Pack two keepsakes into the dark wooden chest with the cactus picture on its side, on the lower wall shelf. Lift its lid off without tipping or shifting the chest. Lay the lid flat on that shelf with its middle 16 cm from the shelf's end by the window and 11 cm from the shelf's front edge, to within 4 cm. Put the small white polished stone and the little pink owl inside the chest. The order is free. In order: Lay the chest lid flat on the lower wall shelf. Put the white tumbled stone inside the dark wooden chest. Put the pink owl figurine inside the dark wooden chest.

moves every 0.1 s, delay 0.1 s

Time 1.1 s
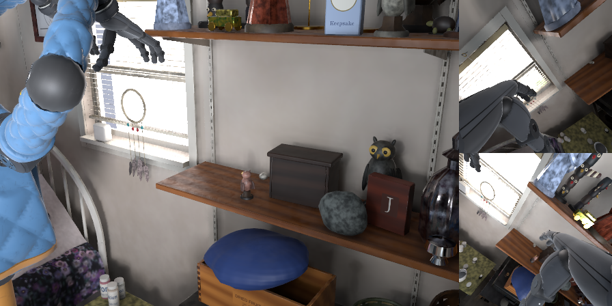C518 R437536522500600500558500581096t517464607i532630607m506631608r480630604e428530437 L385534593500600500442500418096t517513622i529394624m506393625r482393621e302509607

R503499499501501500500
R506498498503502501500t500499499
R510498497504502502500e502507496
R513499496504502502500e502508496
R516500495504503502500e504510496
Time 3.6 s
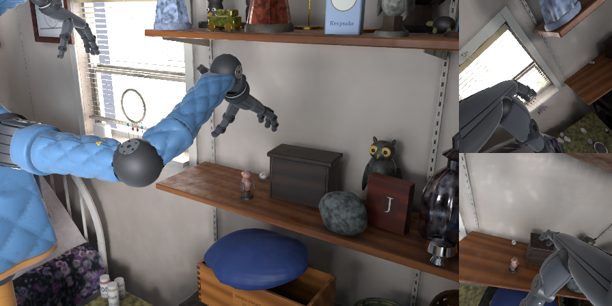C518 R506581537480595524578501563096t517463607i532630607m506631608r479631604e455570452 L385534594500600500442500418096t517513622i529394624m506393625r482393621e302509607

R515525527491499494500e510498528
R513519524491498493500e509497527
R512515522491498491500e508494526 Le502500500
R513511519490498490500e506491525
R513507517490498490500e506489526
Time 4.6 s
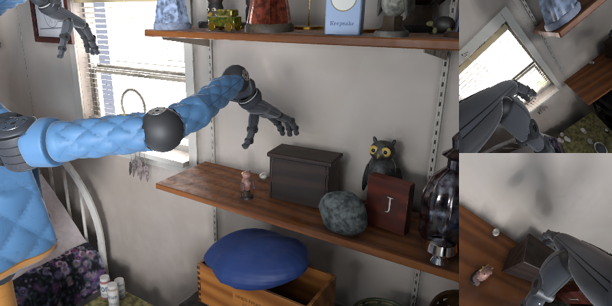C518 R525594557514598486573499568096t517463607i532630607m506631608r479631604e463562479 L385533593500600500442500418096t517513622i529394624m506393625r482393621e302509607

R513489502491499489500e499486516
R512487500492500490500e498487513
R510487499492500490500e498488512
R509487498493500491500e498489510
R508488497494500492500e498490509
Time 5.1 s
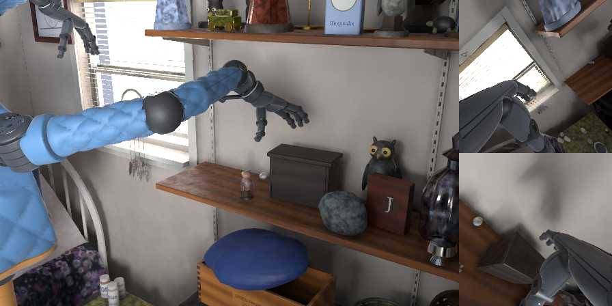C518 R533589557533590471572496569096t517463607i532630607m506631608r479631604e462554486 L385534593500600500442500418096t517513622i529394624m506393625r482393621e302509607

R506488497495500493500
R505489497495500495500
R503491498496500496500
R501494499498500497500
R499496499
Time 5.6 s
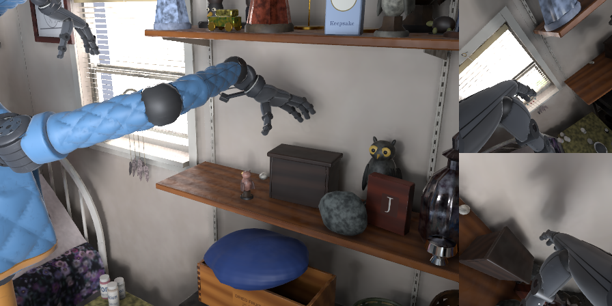C518 R538583556542583463572495569096t517463607i532630607m506631608r479631604e461550489 L385533593500600500442500418096t517513622i529394624m506393625r482393621e302509607

hold
R498498499
hold
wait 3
R496497499
hold
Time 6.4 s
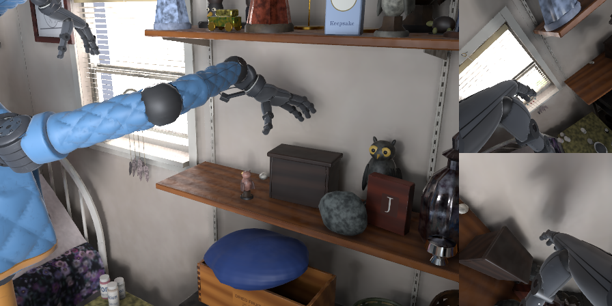C518 R538583555542583463572494569096t517463607i532630607m506631608r479631604e461550489 L385534593500600500442500418096t517513622i529394623m506393625r482393621e302509607

R496497499
hold
hold
R503504502500499499500t500501500i500498501m500499501r500499501
R508511504500497499500t500506505i499493506m500493506r501493506
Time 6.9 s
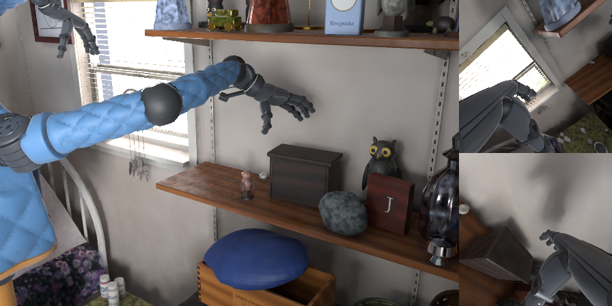C518 R537583555542583463572494569096t517463607i532630607m506631608r479631604e461550488 L385533593500600500442500418096t517513622i529394623m506393625r482393621e302509607

R512516505499496500500t500509509i499488510m500488510r501488510
R513517506500496500500t500511509i499489509m500488509r501488509
R513518507500496500500t500512506i499489508m500489508r501489508
R513518506500496500500t500508503i499494504m500495504r501495503
R510518506500497499500t500504502i500498501m500500499r500496503
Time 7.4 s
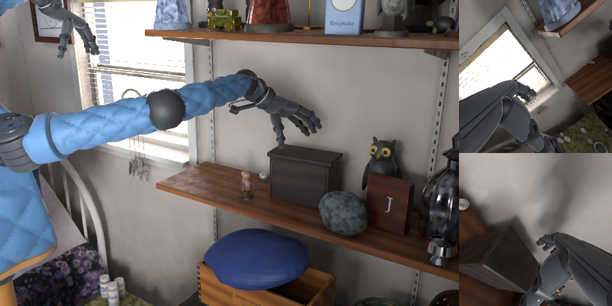C518 R546593559545583466567495574096t517477617i530615619m506616620r481616616e462554494 L385534593500600500442500418096t517513622i529394624m506393625r482393621e302509607

R507519505500498499500t500502501i500494502m500498500
R504518503t500494497i500499501m500498502r500499501
R501515502t500499498m500498502r500499500e499505507
R499512501t500500499m500499501
R498508500t500503501
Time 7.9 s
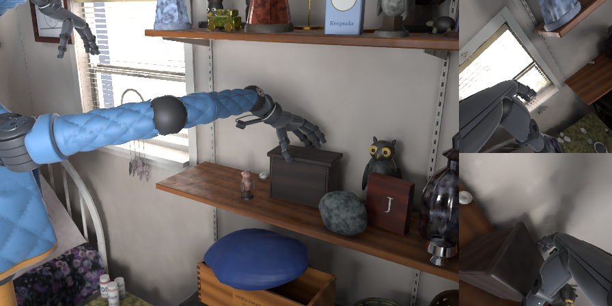C518 R550604561546582467565495576096t517478617i530613620m506614621r481613618e462559499 L385533593500600500442500418096t517513622i529394624m506393625r482393621e302509607

hold
R498500499
hold
Rt500501501
Rt500495498i499493503m500491503
Ri498485505m500484503
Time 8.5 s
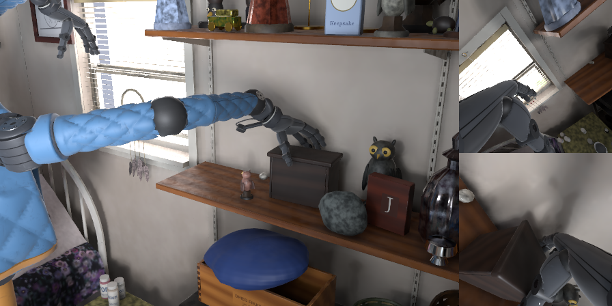C518 R550606561546582467565495576096t517480618i530613620m506614621r481613617e462560499 L384533593500600500442500418096t517513622i529394623m506393625r482393621e302509607

Rt500495498i498484505m500484502
Rt500505503i500496502m500484501
Rt502516507i499494501m500484500
Rt503518507i498484503m500484500
Rt503519506
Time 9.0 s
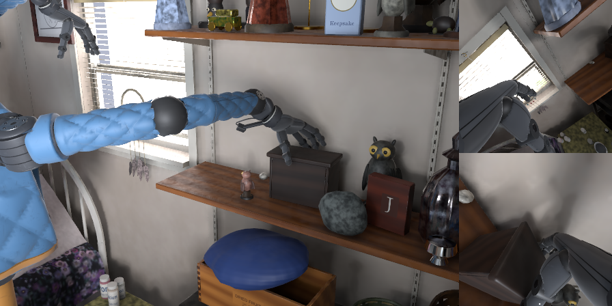C518 R550605562546582467565495576096t515475617i529603624m506601624r481613617e462559500 L385534594500600500442500418096t517513622i529394624m506393625r482393621e302509607

Rt503516505m500483500
R498502500t505512504m500483499
Rt506511503
hold
R497502500501500499500
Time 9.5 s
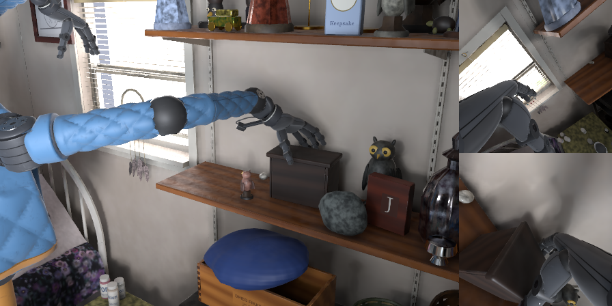C518 R550605561545583467564495576096t516482619i528599625m506599624r481613617e462559500 L385534593500600500442500418096t517513622i529394624m506393625r482393621e302509607

hold
hold
R497497500
R497492499
R496485498
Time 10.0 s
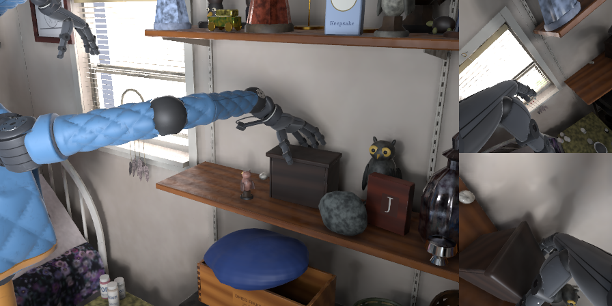C518 R550604561545583467564495577096t520482620i528599625m506599624r481613617e462559500 L385534593500600500442500418096t517513622i529394624m506393625r482393621e302509607

R494479497
R493478497
R494482497
R496489498
R498495500
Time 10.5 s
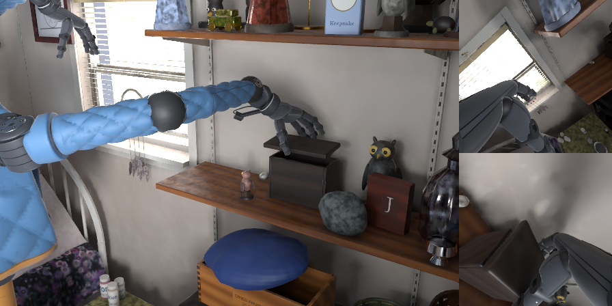C518 R548596560546583467564494576096t523482620i528599625m506598624r481613617e462556496 L384533593500600500442500418096t517513622i529394623m506393625r482393621e302509607

hold
hold
R490497503500501498500
R483497507500501497500e499495498
R477497511500501497500e498492499
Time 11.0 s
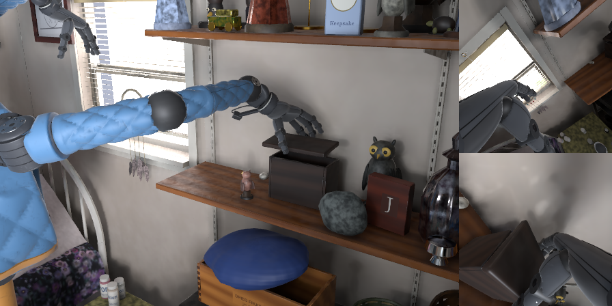C518 R546596562547582467565493576096t523482620i528599625m506598624r481613617e462555496 L385534593500600500442500418096t517513622i529394624m506393625r482393621e302509607

R474497513500501498500e499495501
R469497517501501498500e499496502
R465498519501501498500
R461499521500501498500
R457501523
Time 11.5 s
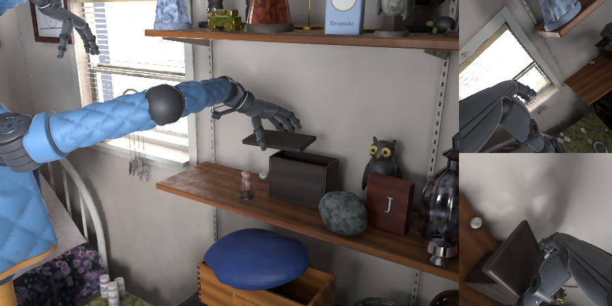C518 R531595570550580467566489575096t523482620i528599625m506598624r481613617e461552495 L385534593500600500442500418096t517513622i529394623m506393625r482393621e302509607

R453503524500501499500
R452506524
R453510524
R455514522500500500500
R457517519
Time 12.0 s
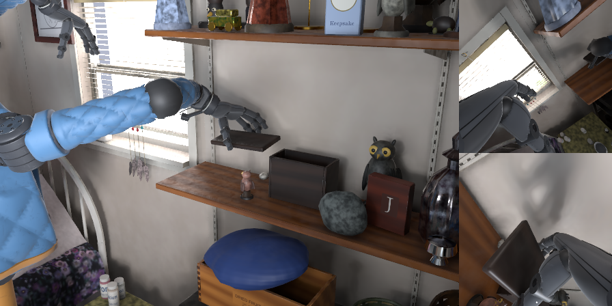C518 R506600584551579467566488574096t523482620i528599625m506598624r481613617e460550503 L384534593500600500442500418096t517513622i529394623m506393625r482393621e302509607

R460519517
R465523514500499501500
R470525511500499502500
R475526507500499502500
R480526505500499502500e497508514
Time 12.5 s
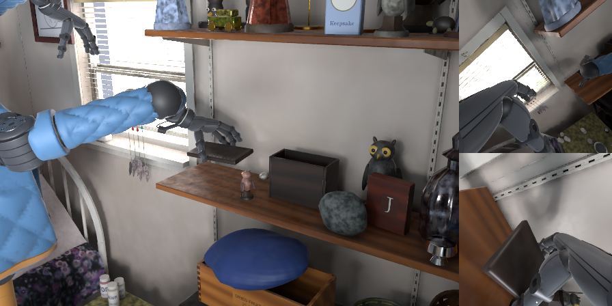C518 R487613592550580467566489574096t523482620i528599625m506598624r481613617e458553513 L385534594500600500442500418096t517513622i529394623m506393625r482393621e302509607

R485526502500498503500
R488524501500498503500
R492522500499499503500
R496519499499499503500
R498516499
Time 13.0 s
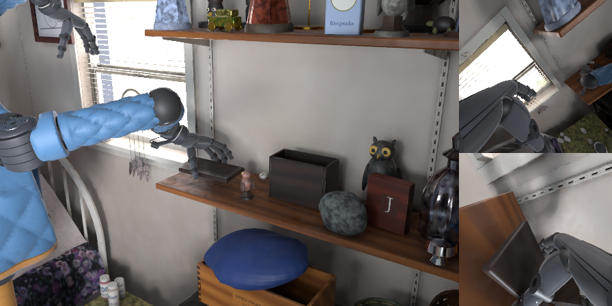C518 R481628593547582468565493576096t523482620i528599625m506598624r481613617e457558518 L385533593500600500442500418096t517513622i529394623m506393625r482393621e302509607

R498514499
R498510500
R498507500
hold
R498499499
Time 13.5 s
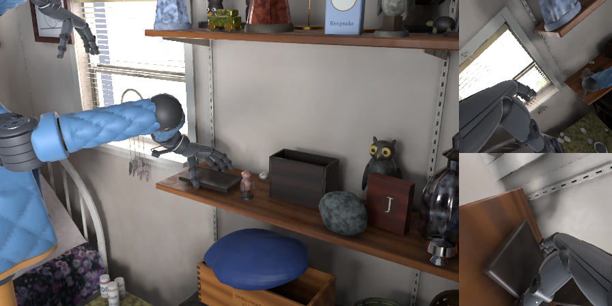C518 R481635593546583468564494576096t522482620i528599625m506598624r481613617e457562519 L385533593500600500442500418096t517513622i529394623m506393625r482393621e302509607

hold
R499499499
Rt499508502i499490502m500488500
Rt500503501i500497501m500496500
Rt500499500i500501500m500501500
Rt500499499m500501500r500502499
Rt500498498i500500501m500502500r500503498
Rt500498498i500501500m500502500r500503498
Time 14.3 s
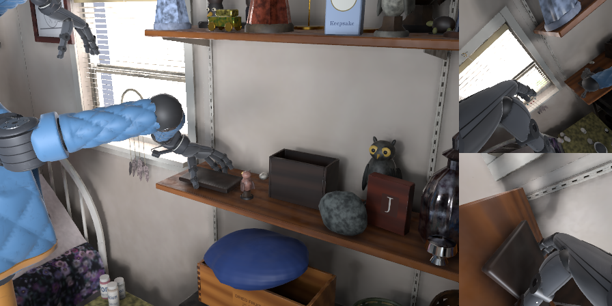C518 R481635593546583468564494576096t522480619i529602625m506600624r481614617e457562519 L385534594500600500442500418096t517513622i529394624m506393625r482393621e302509607

Rt499495498i501506498m500507500r499506496
Rt497493497i501512494m500514496r499508495
Rt496495498i501512493m500513495r499505497
Rt497499499i501507495r500501499
Rt498501500r500498502
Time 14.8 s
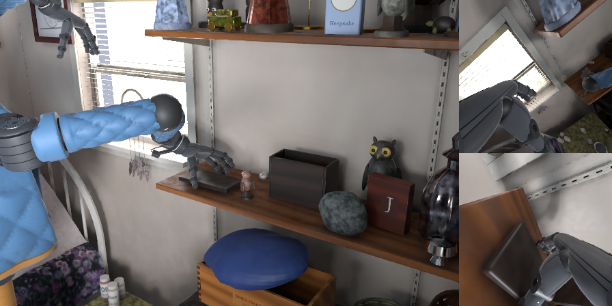C518 R481635593546583468564494576096t519475616i530613620m506614620r480622612e457562519 L384534593500600500442500418096t517513622i529394624m506393625r482393621e302509607

Rt498503500i500501499r500496503
Rt499502500r500496503
Rr500495503
hold
R498497499t500502502i500499501m500498502r500497502
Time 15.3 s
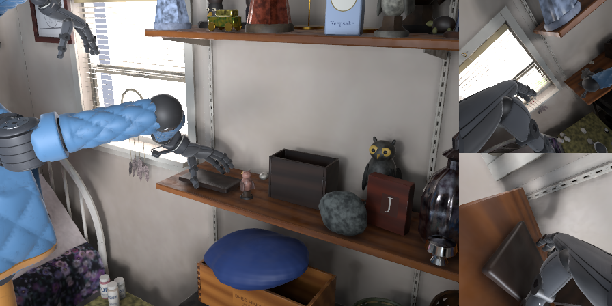C518 R481635593546583468564494576096t517478617i530614618m506616619r481616616e457562519 L384534593500600500442500418096t517513622i529394624m506393625r482393621e302509607

R497490498t500508505i499493505m500492505r501493504
R496481497501500500500t499511506i499490506m500488505r501488505
R497478496503503501500t500506503i499487505m500487503r501488503
R499480496504506502500t500506502i499487503m500488501r501490501
R503486499506509502500t500509502i499491501m500488500r501490500
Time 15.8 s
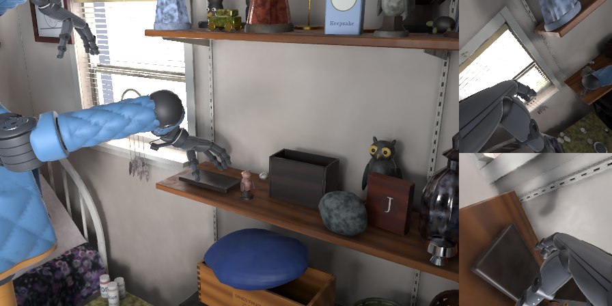C518 R481628592544584469567492574096t517487622i529602625m506602625r482603621e458559516 L384533593500600500442500418096t517513622i529394623m506393625r482393621e302509607

R508492500508512503500t500510502i499490500m500488500r501487500
R514495502510513504500t500509501i499490500m500488500r501487500
R518495502510514504500t500510500i499490500m500488500r501487500
R522495502510514504500t500510500i499490500m500495500r500495500
R525494503510514503500t500510500i500496500m500495500r500495500
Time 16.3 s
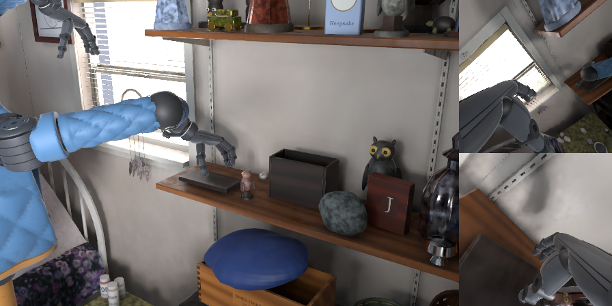C518 R488625593531592475583487554065t517502624i527585625m506583625r484584621e458560515 L385534594500600500442500418096t517513622i529394624m506393625r482393621e302509607

R528495504510514503500t500510500i500496500m500497500r500496500
R529496505510513503500t500501500i500499500m500498500
R531497505510513503500t500508499i499492499m500495499
R532497505510513503500t499502500i500498500m500499500
R531498505510513504500t500501500i500499500
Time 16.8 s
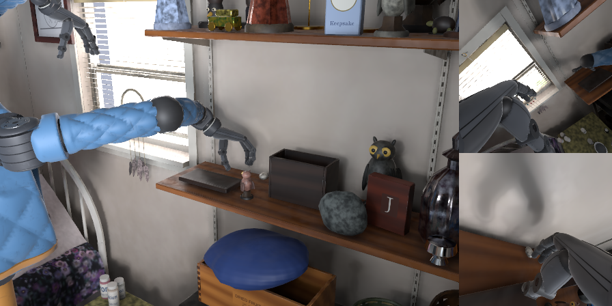C518 R505624596519597486595485528048t517513624i526577625m506578624r485579621e458563518 L385534593500600500442500418096t517513622i529394623m506393625r482393621e302509607

R529499504510513503500t499500500i500502500
R525499504509513503500t500501500
R520500503508512503500
R515501502508510502500
R512502501507509501500
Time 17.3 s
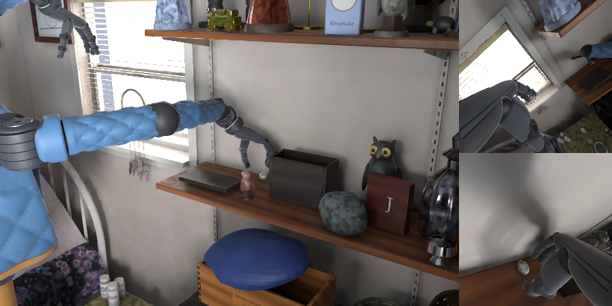C518 R520624599510600499600490502048t517514624i526579625m506579625r485579621e454568527 L385534593500600500442500418096t517513622i529394624m506393625r482393621e302509607

R508501501506508501500
R505501500505507501500
R502501499504506501500
R500501499503505501500
R499499499502503501500
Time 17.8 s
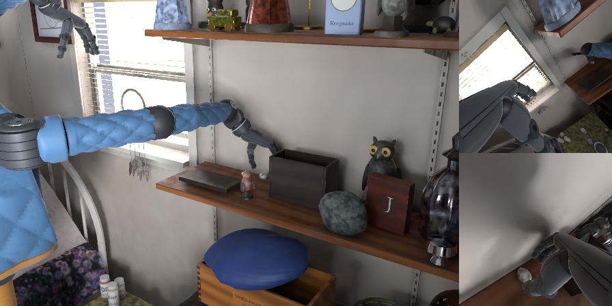C518 R524626600507599508599494488048t517514624i526579625m506579625r485579621e450572534 L385533593500600500442500418096t517513622i529394624m506393625r482393621e302509607

R497498499501501500500
hold
hold
hold
hold
R497497498
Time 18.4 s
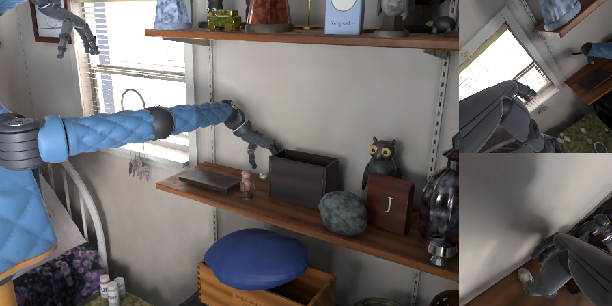C518 R524626600507599509599495486048t517514624i526579625m506579625r485579621e449573535 L385533593500600500442500418096t517513622i529394624m506393625r482393621e302509607

hold
hold
hold
R497505498
R497511498500501500500
R497514499
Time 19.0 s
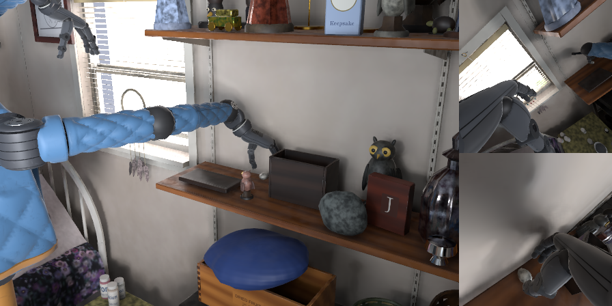C518 R524627600507599509599495486048t517514624i526579625m506579625r485579621e450573534 L385533593500600500442500418096t517513622i529394624m506393625r482393621e302509607

R497514499
R497511499
R497507498
R496503498
hold
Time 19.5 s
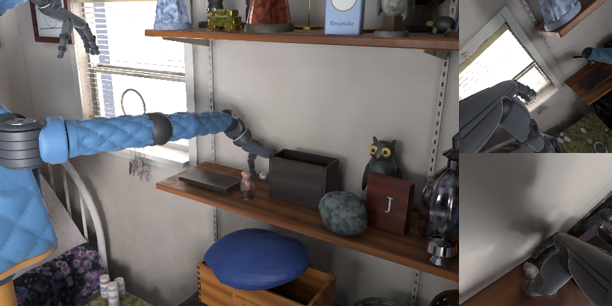C518 R524635600507599509599495485048t517514624i526579625m506579625r485579621e448577537 L385534594500600500442500418096t517513622i529394624m506393625r482393621e302509607

hold
hold
Rt499505500i500495500m500495500r500495500
hold
Ri500495500m500495500r500495500
R498500498t500505500i500495500m500495500r500495500
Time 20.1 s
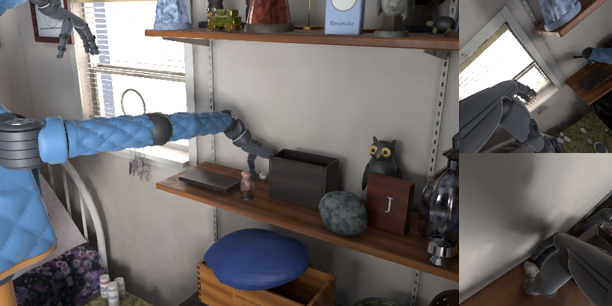C518 R524635600506599509599495485041t517517624i526575625m506575625r485575621e448577537 L384533594500600500442500418096t517513622i529394623m506393625r482393621e302509607

Rt500505500i500495500m500495500r500495500
Rt500505500i500495500m500495500r500495500
Rt500506500i500495500m500495500r500495500
Rt500507499i500495500m500495500r500495500
Rt500508499i500495500m500495500r500495500
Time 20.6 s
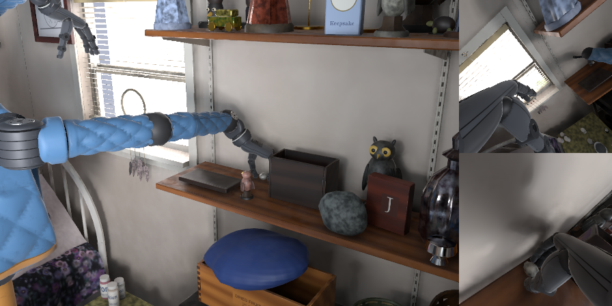C518 R524635600506599509599495485029t516521624i525567625m506567625r486567621e448577537 L384533594500600500442500418096t517513622i529394624m506393625r482393621e302509607

Rt500507500i500495500m500495500r500495500
Rt500501500i500499500m500495500r500495500
Rm500494500r500495500
Rm500494500r500495500
Rt501504499i500498499m500499499r500495500
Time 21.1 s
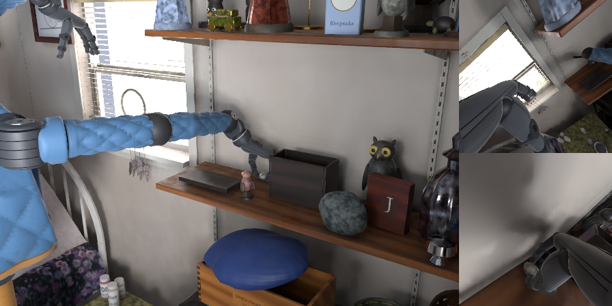C518 R524635600507599509599495485021t516524624i525564625m506559625r486560621e448578537 L384534594500600500442500418096t517513622i529394624m506393625r482393621e302509607

Rt501509499i500496499
Rt501511498i500495499m500500499
R497497498t501509498m500498499
R497492497
R496484497499500499500
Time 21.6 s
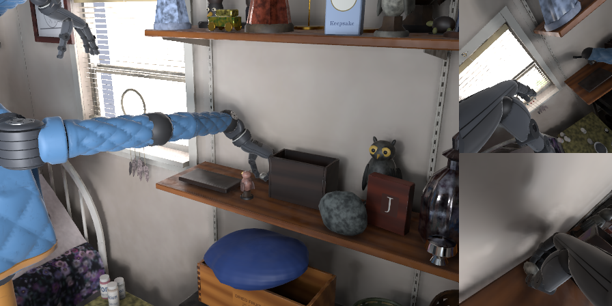C518 R524634600507599509599495485019t517527623i525564625m506560625r487556621e448577537 L384534594500600500442500418096t517513622i529394623m506393625r482393621e302509607

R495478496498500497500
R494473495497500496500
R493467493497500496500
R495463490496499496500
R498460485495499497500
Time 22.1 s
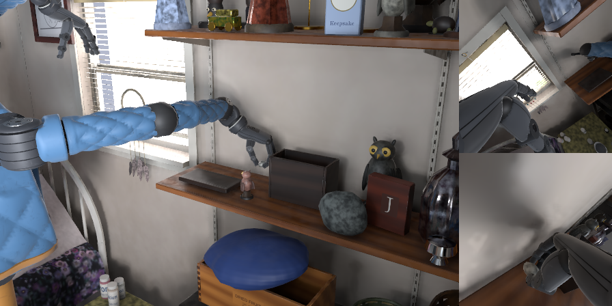C518 R523621598513599505598488485018t517527623i525564625m506560625r487555621e452569531 L384533593500600500442500418096t517513622i529394623m506393625r482393621e302509607

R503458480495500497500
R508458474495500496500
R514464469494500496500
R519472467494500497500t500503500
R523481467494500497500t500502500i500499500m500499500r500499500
